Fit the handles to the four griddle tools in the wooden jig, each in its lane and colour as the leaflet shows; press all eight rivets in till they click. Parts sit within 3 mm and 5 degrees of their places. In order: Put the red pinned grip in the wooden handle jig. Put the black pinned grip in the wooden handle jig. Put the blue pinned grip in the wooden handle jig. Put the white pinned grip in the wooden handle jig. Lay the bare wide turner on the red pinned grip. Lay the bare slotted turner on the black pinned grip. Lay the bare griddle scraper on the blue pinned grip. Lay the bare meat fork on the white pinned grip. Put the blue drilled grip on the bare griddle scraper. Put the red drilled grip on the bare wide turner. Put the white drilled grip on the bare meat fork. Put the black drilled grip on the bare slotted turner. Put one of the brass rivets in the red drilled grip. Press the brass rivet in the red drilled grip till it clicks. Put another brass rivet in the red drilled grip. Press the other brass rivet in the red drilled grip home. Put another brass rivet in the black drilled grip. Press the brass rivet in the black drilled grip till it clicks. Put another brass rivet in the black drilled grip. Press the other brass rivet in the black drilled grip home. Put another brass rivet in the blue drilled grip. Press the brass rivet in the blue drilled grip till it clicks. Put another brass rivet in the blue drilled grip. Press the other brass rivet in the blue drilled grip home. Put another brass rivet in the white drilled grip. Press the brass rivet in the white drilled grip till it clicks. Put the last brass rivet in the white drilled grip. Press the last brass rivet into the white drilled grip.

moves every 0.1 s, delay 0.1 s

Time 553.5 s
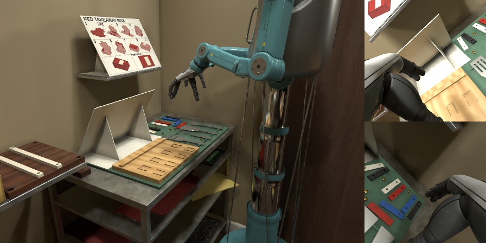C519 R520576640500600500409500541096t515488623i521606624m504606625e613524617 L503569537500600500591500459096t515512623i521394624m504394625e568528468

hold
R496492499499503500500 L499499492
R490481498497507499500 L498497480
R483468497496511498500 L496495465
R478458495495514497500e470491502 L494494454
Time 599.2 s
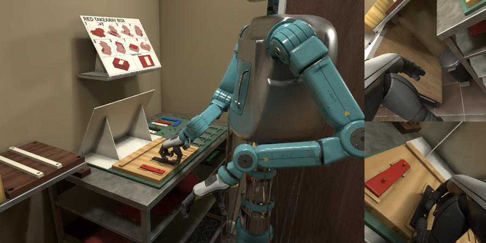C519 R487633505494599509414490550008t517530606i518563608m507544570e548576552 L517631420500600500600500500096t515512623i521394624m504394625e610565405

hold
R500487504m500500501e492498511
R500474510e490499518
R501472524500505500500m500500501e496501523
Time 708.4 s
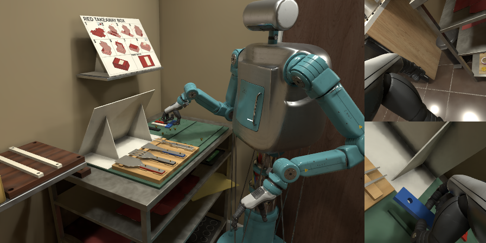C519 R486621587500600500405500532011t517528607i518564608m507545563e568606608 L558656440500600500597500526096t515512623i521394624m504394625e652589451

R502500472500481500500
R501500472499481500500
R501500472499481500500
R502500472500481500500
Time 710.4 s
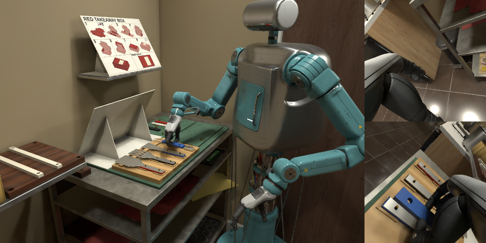C519 R489625527499600500449500414011t517528607i518564608m507545563e545601600 L558656440500600500597500526096t515512623i521394624m504394625e652589451

hold
R500500500500500500500
hold
R500501501
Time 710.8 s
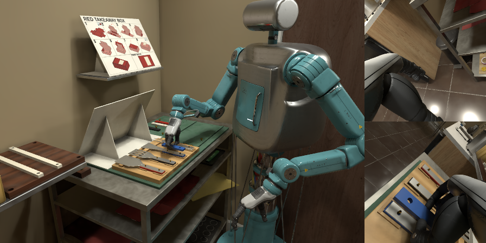C519 R490626525500600500451499413011t517528607i518564608m507545563e544601599 L558656440500600500597500526096t515512623i521394624m504394625e652589451

R500504504499500500500
R500508507
R501509506499499499500
R501508503
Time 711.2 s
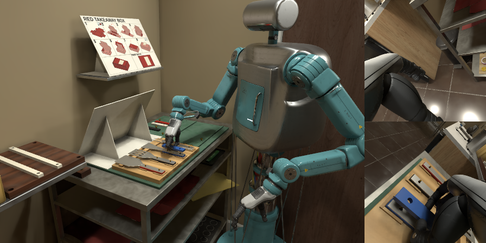C519 R490628527500600499451499413011t517528607i518564608m507545563e545601600 L558656440500600500597500526096t515512623i521394624m504394625e652589451

R500505501
hold
hold
hold
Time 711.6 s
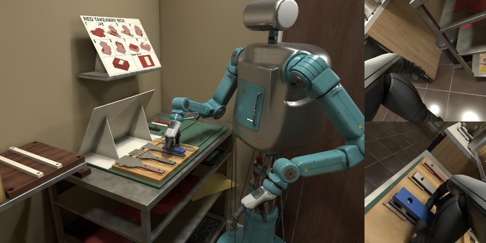C519 R490630527501600498452499412011t517528607i518564608m507545563e546601601 L558656440500600500597500526096t515512623i521394624m504394625e652589451

R500502500
R500505500500500501500
R500506500
R500505500t500505498i501494497
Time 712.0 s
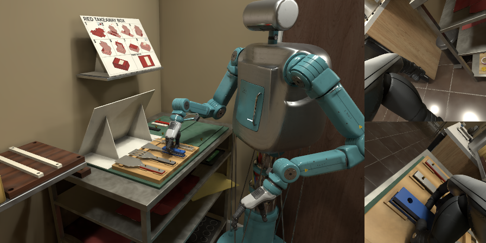C519 R490632527500600498452498412011t517528607i518564608m507545563e546601601 L558656440500600500597500526096t515512623i521394624m504394625e652589451

R500503500t500502499i500498499
Rt500499500i500501500
Rt500498500
Rt500497500i500502500
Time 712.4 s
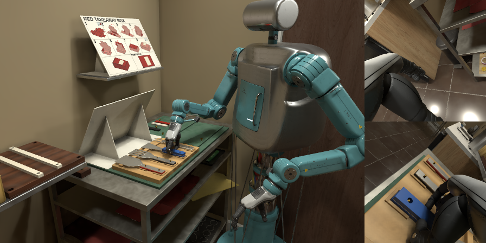C519 R490633528500600498452498412012t517528607i517565608m507545563e547602601 L558656440500600500597500526096t515512623i521394624m504394625e652589451

Rt500497500i500502500
Rt499496500i499505500m500500502
Rm500499506
hold
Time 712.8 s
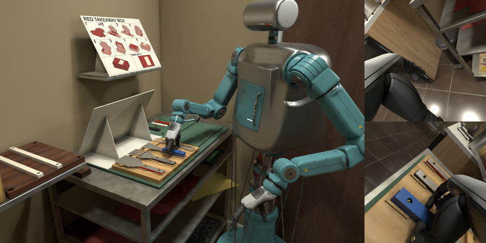C519 R490633527500600498452498412018t517524607i517569608m507544564e547602601 L558656440500600500597500526096t515512623i521394624m504394625e652589451

Rm500500506
Ri500500499m500500506
hold
Rt500501500
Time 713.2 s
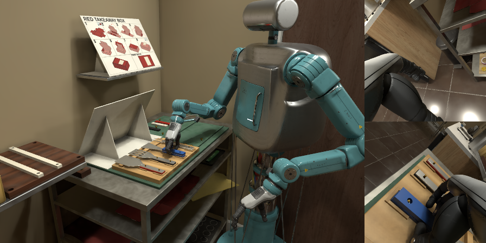C519 R490633527500600498452498412019t517523607i517571608m507544572e547602601 L558656440500600500597500526096t515512623i521394624m504394625e652589451

hold
Rm500500501
hold
Re506503493
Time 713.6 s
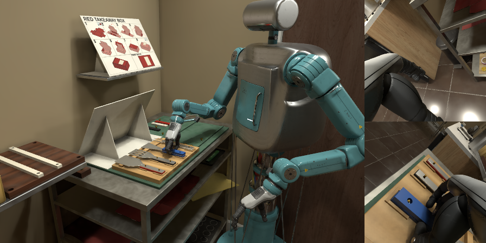C519 R490633527500600498452498412019t517523607i517570607m507544574e547602601 L558656440500600500597500526096t515512623i521394624m504394625e652589451

Re512506485
R501501499e512506485
Re506503492
R500500500
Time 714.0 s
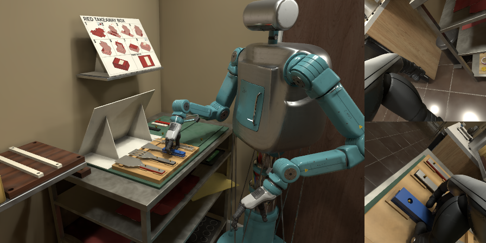C519 R490633527500600498452498412019t517523607i517570607m507544574e551603597 L559656440500600500597500526096t515512623i521394624m504394625e652589451

hold
hold
R499486504e491496510
R498473511e485493517
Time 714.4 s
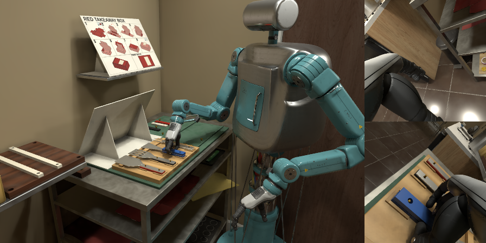C519 R490632528500600498452498412019t517523607i517570607m507544574e551604596 L559656440500600500597500526096t515512623i521394624m504394625e652589451

R496472525
R494478540
R493487550
R492496554
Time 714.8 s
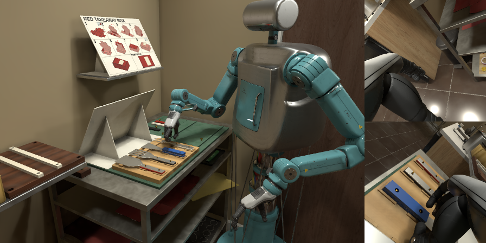C519 R488621540499600498452498412018t517523607i517570607m507544574e546601606 L558656440500600500597500526096t515512623i521394624m504394625e652589451

R492500555
R491500555
R491500556501501500500e510489531
R491501556e510489528
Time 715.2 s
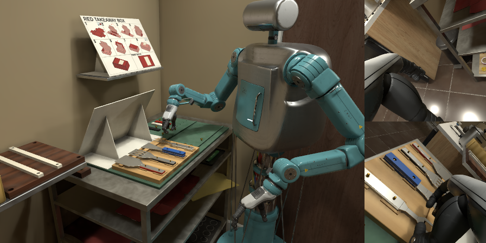C519 R485621561499600498452498412018t517523607i517570607m507544574e550597622 L558656440500600500597500526096t515512623i521394624m504394625e652589451

R492501555e509487527
R492500555e507486525
R492500555501500499500e506486522
R492501555
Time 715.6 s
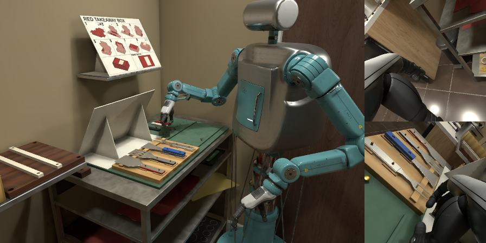C519 R480621588499600498451498413018t517523607i517570607m507544574e554591634 L559656440500600500597500526096t515512623i521394624m504394625e652589451

R491500555
R491500556
R492500556501501500500
R492501555
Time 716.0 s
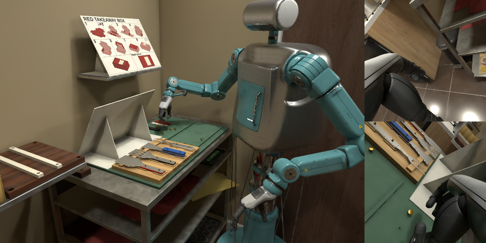C519 R477621609500600499451499413018t517523607i517570607m507544574e555585642 L558656440500600500597500526096t515512623i521394624m504394625e652589451

R492505554
R492511553
R492521550
R493528545
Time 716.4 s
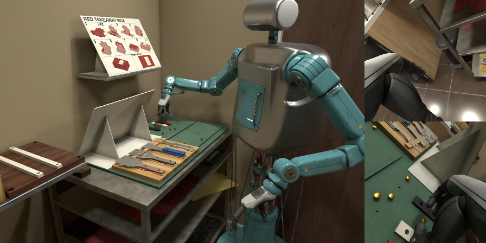C519 R473624635500600499451499413018t517523607i517570607m507544574e552579646 L558656440500600500597500526096t515512623i521394624m504394625e652589451

R495527534
R496521524
R498512513
hold
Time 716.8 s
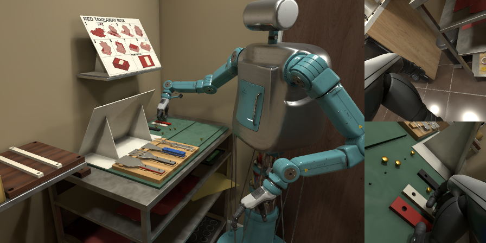C519 R471634648500600499451499413018t517523607i517570607m507544574e544576645 L558656440500600500597500526096t515512623i521394624m504394625e652589451

hold
R500500500501500500500
R499501500
R498505500
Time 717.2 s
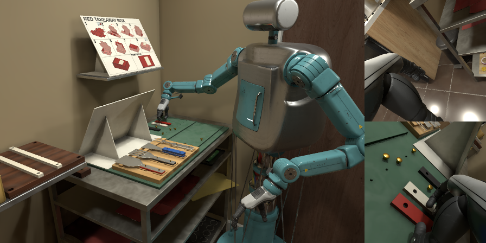C519 R471635649500600500451500413018t517523607i517570607m507544574e543576644 L559656440500600500597500526096t515512623i521394624m504394625e652589451

R497509500501501500500
R498510500
R500509501
R502505504
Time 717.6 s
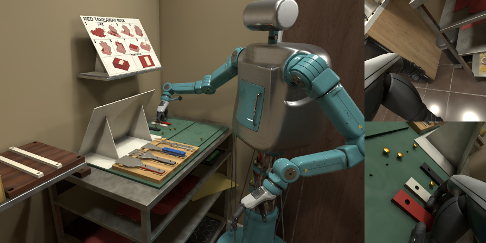C519 R470639650500600501450501413018t517523607i517570607m507544574e541576643 L558656440500600500597500526096t515512623i521394624m504394625e652589451

R504502507
R505501509
R505501508
R503503504i500500501
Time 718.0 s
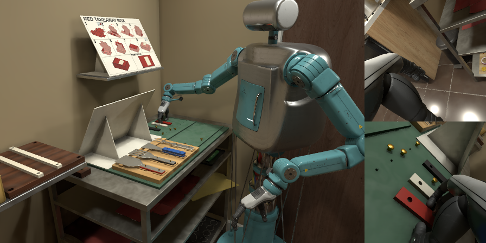C519 R471639652500600501450501413019t517523607i517571607m507544574e541575643 L558656440500600500597500526096t515512623i521394624m504394625e652589451

R500505500
R499505498
hold
Ri500501500
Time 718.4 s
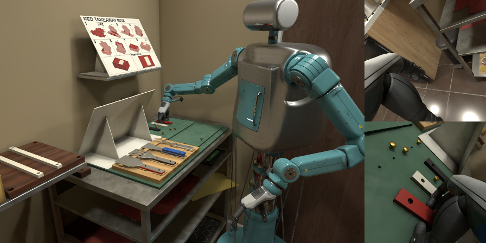C519 R472641653500600501450500413018t517524607i517570607m507544574e541575643 L559656440500600500597500526096t515512623i521394624m504394625e652589451

Rt500503499i500497500
Rt501505499i501495500
R500501500
Rt501503500i501496500
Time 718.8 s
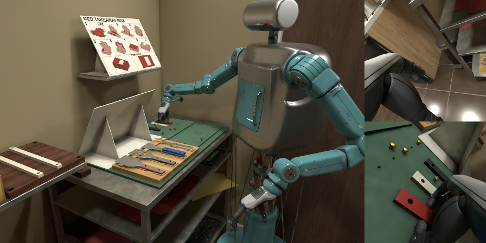C519 R472641653500600500450500413015t517526606i517568607m507544574e541575643 L559656440500600500597500526096t515512623i521394624m504394625e652589451

Ri499500500
Rt500499500i500498500m500500499
Rt500502498i501495498m500500497
Rt500505497i501492497
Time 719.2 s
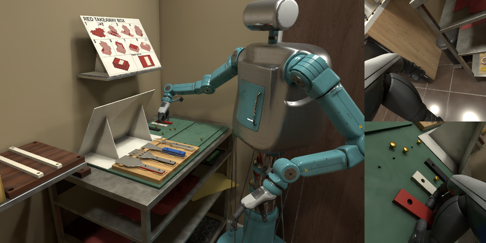C519 R472641653500600501450501413012t517528606i517566607m507544574e541575643 L559656440500600500597500526096t515512623i521394624m504394625e652589451

Rm500500497
Rt500507499i501492498m500500497
Rt500507498m500500497
Rm500500497
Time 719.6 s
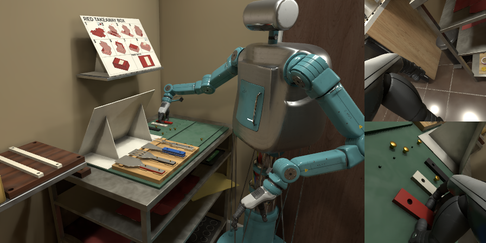C519 R472641653500600501450501413011t518528606i518565607m507544570e541575643 L559656440500600500597500526096t515512623i521394624m504394625e652589451

Rm500500497
hold
Rm500500497e499504496
hold
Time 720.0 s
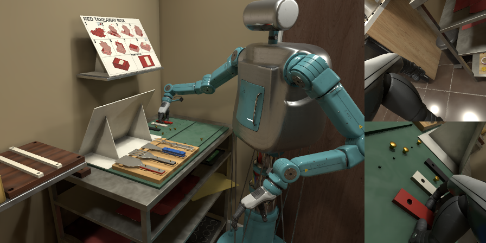C519 R472641653500600501450501413010t517529606i518565608m507544566e541575643 L559656440500600500597500526096t515512623i521394624m504394625e652589451

Re497507492
Rm500501498
hold
hold
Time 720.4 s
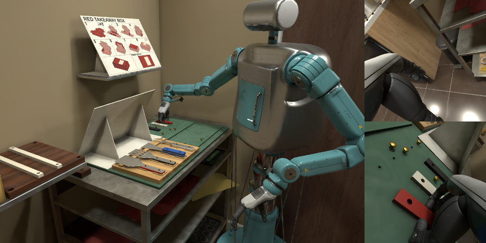C519 R472641653500600501450500413011t518529606i518565608m507544564e540578641 L558656440500600500597500526096t515512623i521394624m504394625e652589451

R500497499
R500491498
R500481495
R501472490
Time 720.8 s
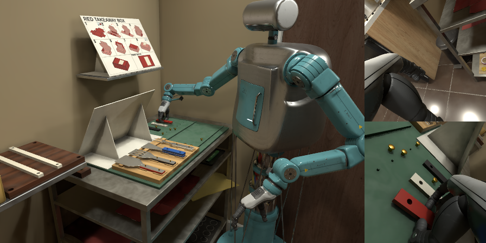C519 R472639652500600501450501413011t517529606i517565608m507545563e541578641 L558656440500600500597500526096t515512623i521394624m504394625e652589451

R502464482e515508502
R503461473
R504472461
R505487452
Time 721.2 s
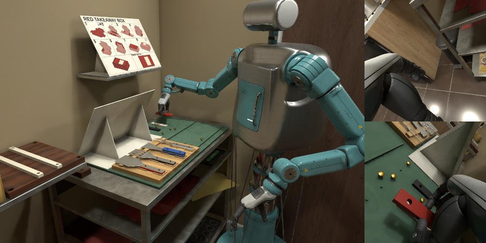C519 R473623643500600502450501414011t517529606i517565608m507545563e547581642 L558656440500600500597500526096t515512623i521394624m504394625e652589451

R506497447
R505499446
R505500446
R505501446
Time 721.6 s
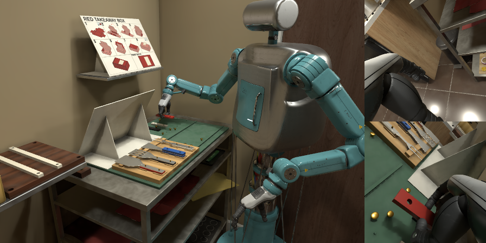C519 R475621623500600501450501414011t517529606i517565608m507545563e552588637 L558656440500600500597500526096t515512623i521394624m504394625e652589451

R505500446e502515479
R505500446e500514477
R503500446e498512477
R502500446e495511476
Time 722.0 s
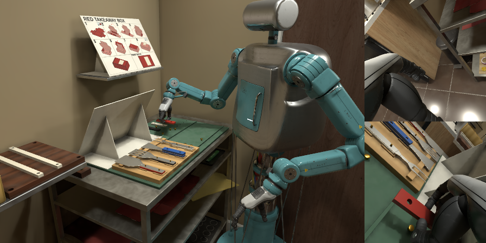C519 R477621600500600501450501414011t517529606i517565608m507545563e553595629 L559656440500600500597500526096t515512623i521394624m504394625e652589451

R500500446
R498500446
R496500446
R495500446t500506498i502491496
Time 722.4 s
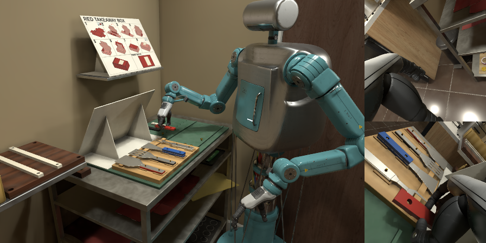C519 R478621576500600501450501413011t517529606i517565608m507545563e550599618 L558656440500600500597500526096t515512623i521394624m504394625e652589451

R494500446e486503466
R494500446e486502464
R493500446e486499466
R493500447e482494474
